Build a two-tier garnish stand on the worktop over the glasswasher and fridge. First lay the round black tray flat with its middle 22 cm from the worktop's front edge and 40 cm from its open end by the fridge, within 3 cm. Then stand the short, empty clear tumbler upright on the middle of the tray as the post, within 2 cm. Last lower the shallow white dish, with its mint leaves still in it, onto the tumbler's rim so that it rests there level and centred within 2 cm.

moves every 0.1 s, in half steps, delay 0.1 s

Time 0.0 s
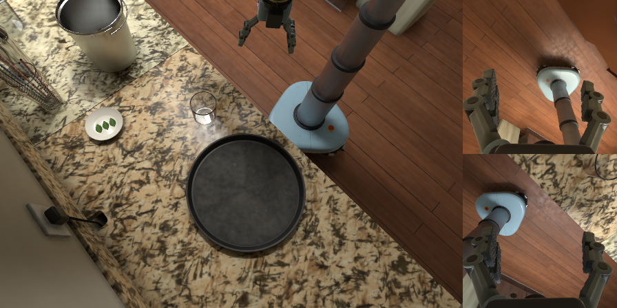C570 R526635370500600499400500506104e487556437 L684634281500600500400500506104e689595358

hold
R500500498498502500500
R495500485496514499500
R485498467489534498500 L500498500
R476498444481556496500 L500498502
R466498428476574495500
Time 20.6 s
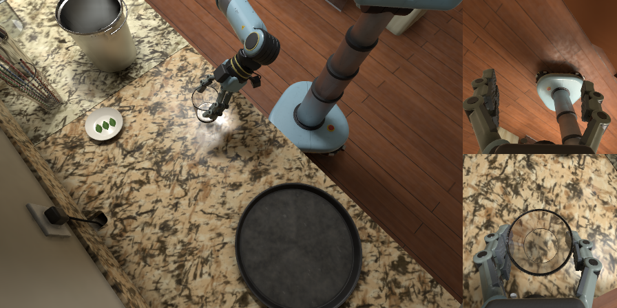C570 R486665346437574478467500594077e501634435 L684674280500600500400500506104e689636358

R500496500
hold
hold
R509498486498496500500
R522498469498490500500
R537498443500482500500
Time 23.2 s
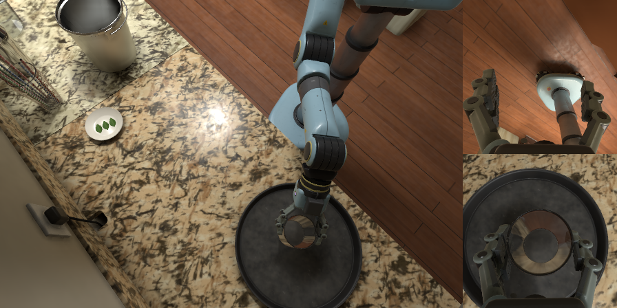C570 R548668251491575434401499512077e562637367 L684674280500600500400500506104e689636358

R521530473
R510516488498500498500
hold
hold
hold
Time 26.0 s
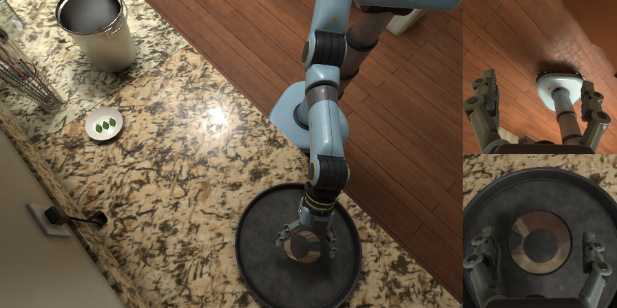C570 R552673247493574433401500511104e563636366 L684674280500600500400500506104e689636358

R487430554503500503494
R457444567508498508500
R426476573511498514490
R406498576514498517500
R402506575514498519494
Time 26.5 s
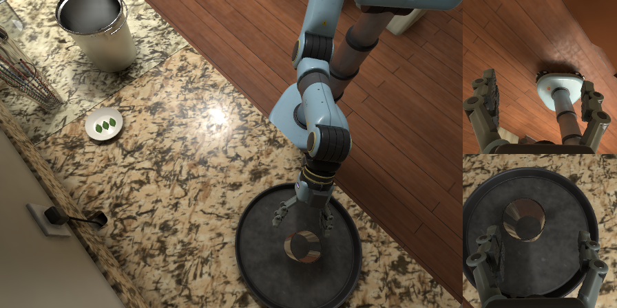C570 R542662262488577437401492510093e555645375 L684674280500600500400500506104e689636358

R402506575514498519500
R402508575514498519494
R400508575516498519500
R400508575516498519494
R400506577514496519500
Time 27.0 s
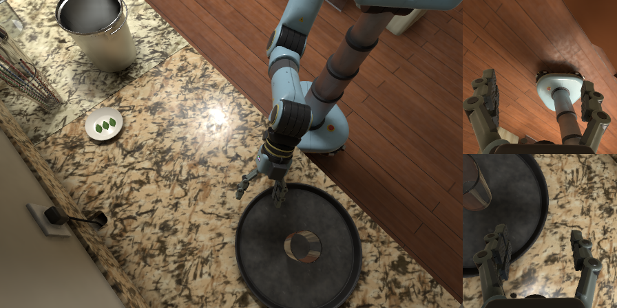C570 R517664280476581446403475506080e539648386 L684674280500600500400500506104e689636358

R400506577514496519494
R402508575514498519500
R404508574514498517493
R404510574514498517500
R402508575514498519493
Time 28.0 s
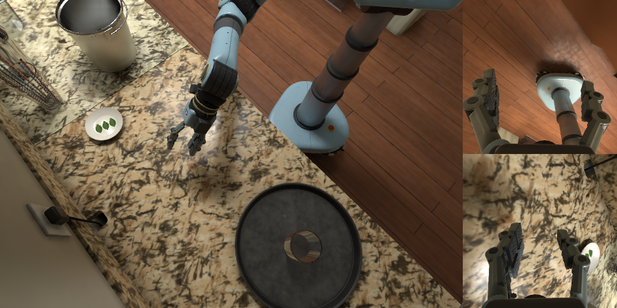C570 R466669316451579463417445492048e506637417 L684674280500600500400500506104e689636358

R403510572514498517492
R403512572514498519500
R405510572514496519491
R406510574514496519500
R405512572512498518492
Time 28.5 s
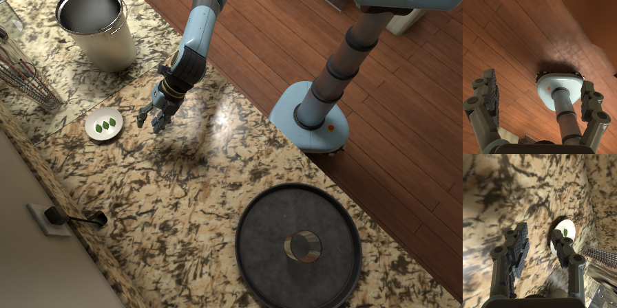C570 R441672334440574471427434482028e497626429 L684674280500600500400500506104e689636358

R412526558511498514500
R423540543509500512497
R447546522
R471540506
R489524498500500502500
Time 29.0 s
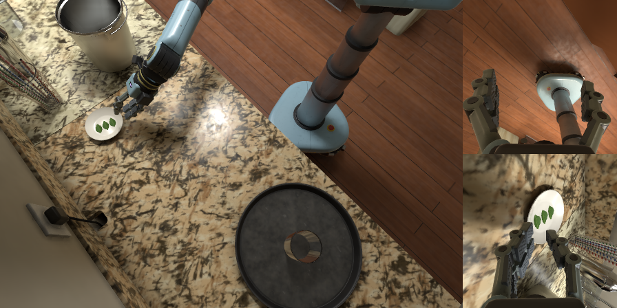C570 R422681345433570476434428477019e498628428 L684674280500600500400500506104e689636358

hold
hold
hold
hold
hold
hold
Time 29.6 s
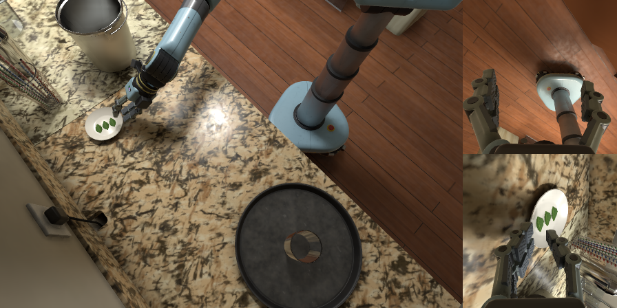C570 R421683345432569476435428477019e499629427 L684674280500600500400500506104e689636358

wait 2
R501506504
R500514508500498500500
R497520507
R495522503
R489518498
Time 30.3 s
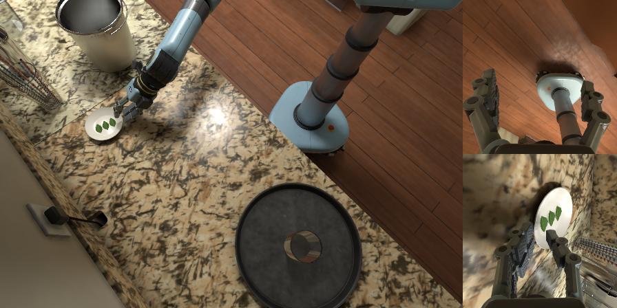C570 R420687346433570475435428476019e500631427 L684674281500600500400500506104e689636358

R485510495
R482504494
R482500494500500500481
R491502498
R502504502
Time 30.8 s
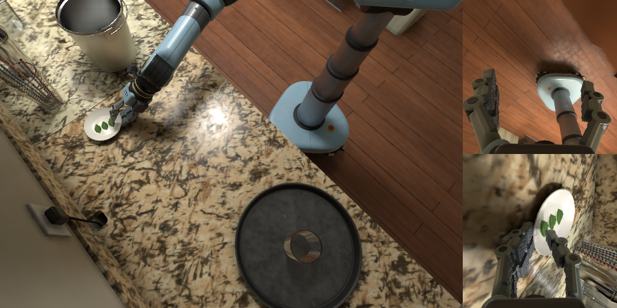C570 R417688344433570475434428476009e501632422 L684674280500600500400500506104e689636358

hold
R503502503
R500500500
hold
hold
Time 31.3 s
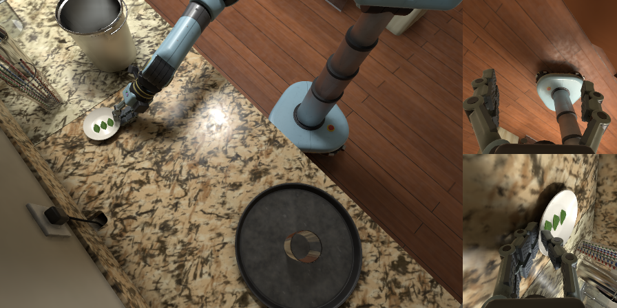C570 R417689345433570475435428476004e501633422 L684674280500600500400500506104e689636358

hold
R502492500499500504500
R502484500497500507500
R500474500496500509500
R500466502496500509500
R500460502496500509500
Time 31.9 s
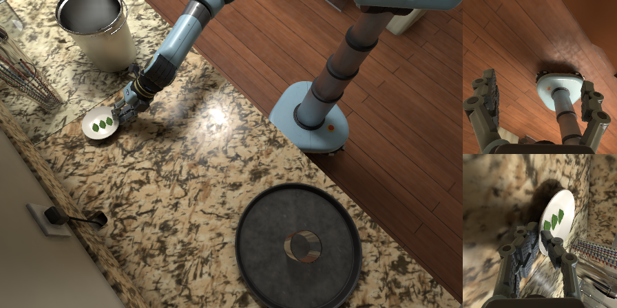C570 R417685345429565474438424478004e500631426 L684674280500600500400500506104e689636358

R500460502498500509500
R502468500
R502476500498500502500
hold
hold
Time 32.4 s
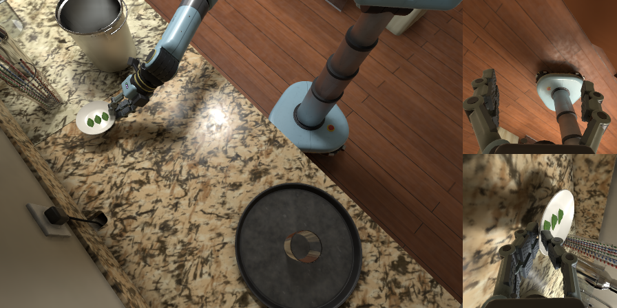C570 R418678345427562473441422479004e498628429 L684674280500600500400500506104e689636358

hold
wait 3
R500496502
R498496502
hold
hold
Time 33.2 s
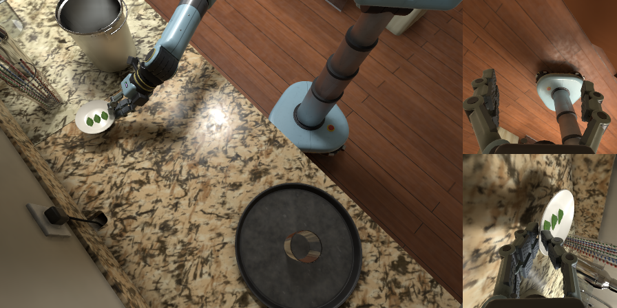C570 R417678345427562473441422479004e498628429 L684674281500600500400500506104e689636358

hold
R516494490500498502500
R534490478500492502500
R559484463500486502500
R578478452502482500500
R592474443502478500500
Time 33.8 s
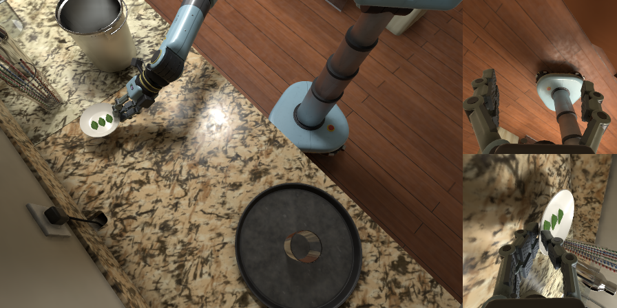C570 R425676340428561469444421475004e498628431 L684674280500600500400500506104e689636358

R597472438502476500500
R601474435502476500500
R601472435500476500500
R601472435500476500500
R601474435500476502500
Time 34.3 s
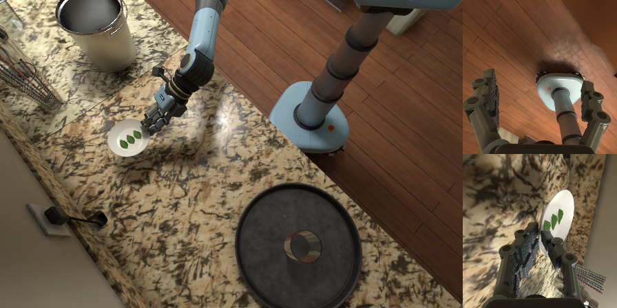C570 R450669324435562456450422463004e501634428 L684674280500600500400500506104e689636358

R600476433500474502500
R601478435500474500500
R601478435500474500500
R601480437500474500500
R601484437500474502500
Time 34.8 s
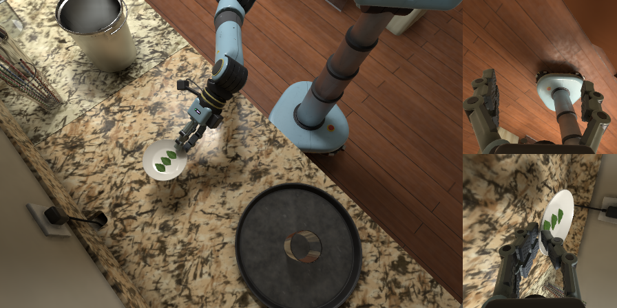C570 R476663308446562444460422452004e513645418 L684674281500600500400500506104e689636358

R601484435500474500500
R602486435500474500500
R601486435498472500500
R603490437498472500500
R601492437498472500500
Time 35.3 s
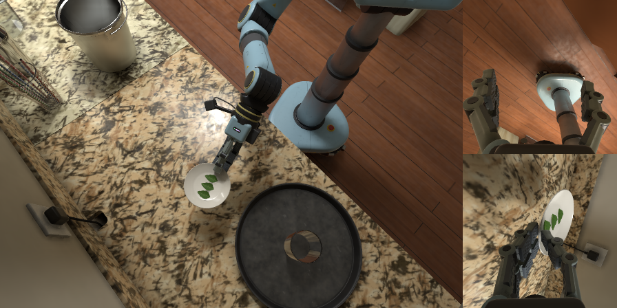C570 R502660292460562433473422444004e530654404 L684674280500600500400500506104e689636358

R601492437498472500500
R601494437498472500500
R603492437498472500500
R603494439498472500500
R597496440498474500500
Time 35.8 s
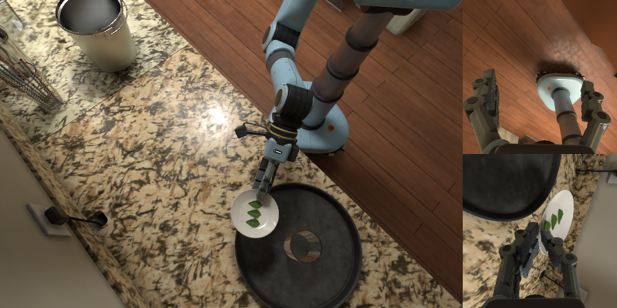C570 R528658276477562425487421439004e548656391 L684674280500600500400500506104e689636358

R590502444500478500500
R581510450500486498500
R571516458500492498500
R556520467
R540516477498498500500
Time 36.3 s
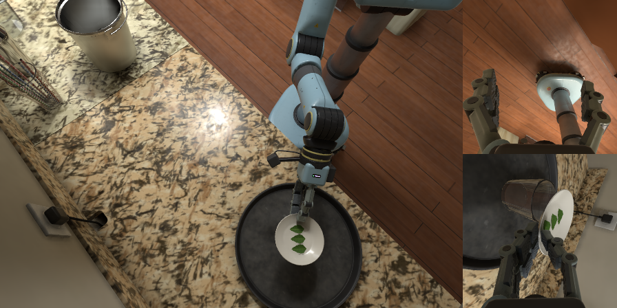C570 R550660263488562422496422438004e563653382 L684674280500600500400500506104e689636358

R522510489
hold
hold
hold
hold
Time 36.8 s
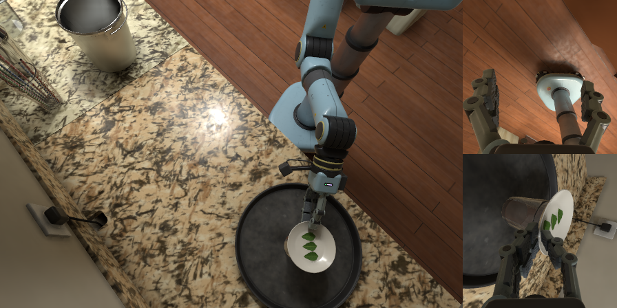C570 R554662261489561422496421439004e565653381 L684674280500600500400500506104e689636358

R498500500
hold
hold
hold
R498500502
R496504501
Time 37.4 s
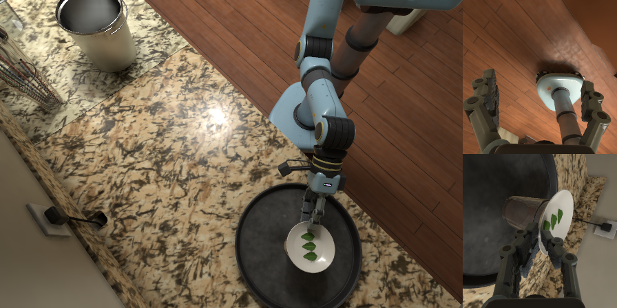C570 R554662261489561422496421438004e565653381 L684674280500600500400500506104e689636358

R494508501
R496508501
R500508502
R500508502
R500508502
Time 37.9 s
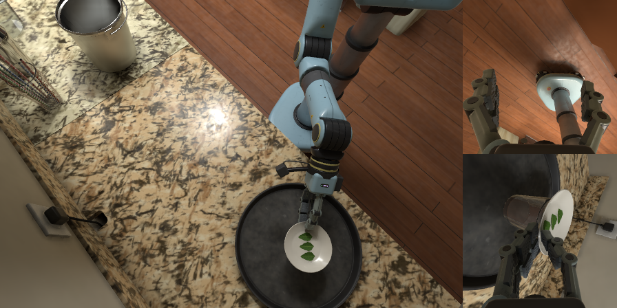C570 R553665261489561422496421439004e565653382 L684674280500600500400500506104e689636358

R500508502
R500498500
hold
hold
R500498502
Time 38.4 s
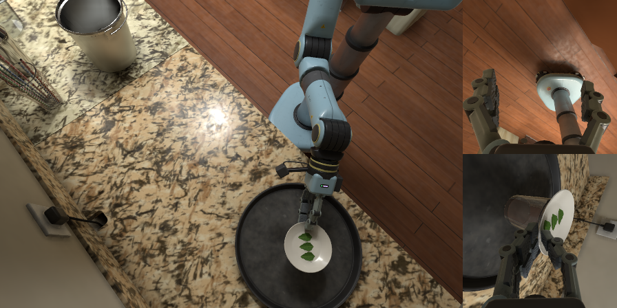C570 R553665260489561422496421438004e565653382 L684674280500600500400500506104e689636358

hold
hold
R500498500500500500518
hold
hold
R500500502
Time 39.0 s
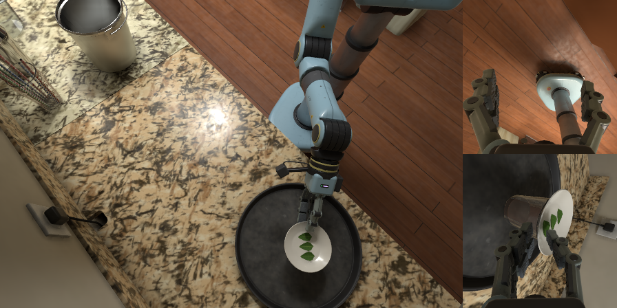C570 R553665260489562422496421438024e565653382 L684674280500600500400500506104e689636358

hold
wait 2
R503488516
R505474532500500500514
R509456549
R511446559500500500532
